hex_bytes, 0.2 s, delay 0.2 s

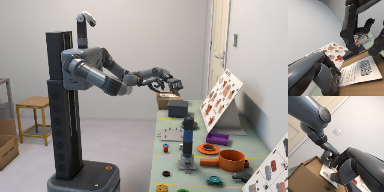R 107 477 1839, 67 74 2, 74 -67 8, 16, tips 17 30 123, 25 63 125, 6 63 124, -13 40 67. L 221 507 1843, 28 82 -51, -40 58 71, 0, tips 24 -43 81, 24 -48 124, 6 -43 75, -13 -40 67. Base. Camera 582, 0 27 96, 100 0 0

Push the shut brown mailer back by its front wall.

7FE6E97A07537E6856E877FF8307F67FE7E77FC8007E67F48028037E5800800800800800800FFF800800800800800800800800800800800800800800800
